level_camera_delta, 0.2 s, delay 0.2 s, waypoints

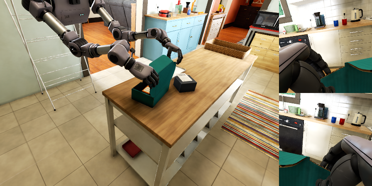R 88 391 654, 50 84 21, 72 -27 -63, 23, tips 15 27 124, 22 65 125, 5 65 125, -12 65 122, -32 67 110. L 245 390 902, 2 84 -54, -88 27 39, 24, tips 15 -27 124, 22 -67 125, 5 -67 125, -13 -68 122, -32 -67 109. Base. Camera 592, 3 58 81, 100 -5 0

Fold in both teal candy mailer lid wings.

R503505503500500500495t500505499i500497500m500498500r500497500l501496500 L498506496500500500494t500495499i500503499m500502500r500505500l501504500 B500500500
